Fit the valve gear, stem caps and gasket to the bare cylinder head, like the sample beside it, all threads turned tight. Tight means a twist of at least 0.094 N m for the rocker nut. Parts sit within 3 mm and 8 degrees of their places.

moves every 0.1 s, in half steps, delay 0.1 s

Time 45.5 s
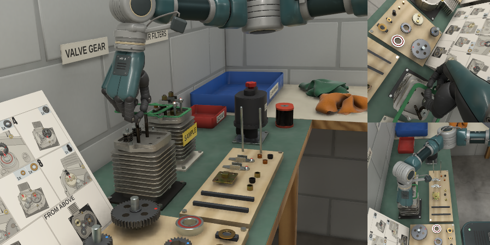C516 R475557460515587547459549423000t517536607i519553607m506544565r490542557l479541552e546508497

R494546502
R500540497
R502532496
R502518496
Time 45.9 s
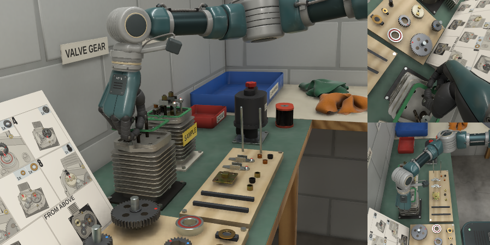C516 R473565461515587547459549423000t518536607i519553608m506544565r490543558l479541552e545512495

hold
hold
R502498499
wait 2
Rt501506496i500499500
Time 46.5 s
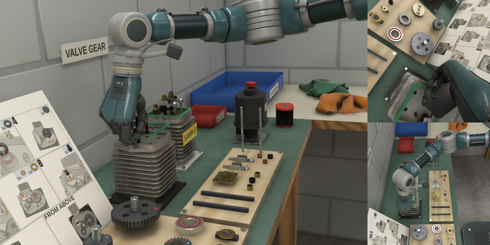C516 R473568461514587547459549423000t518536607i519553608m506544565r490543558l479541552e545513495

hold
R502500496501500502500
R503508498502502503500
R505514497502504503500
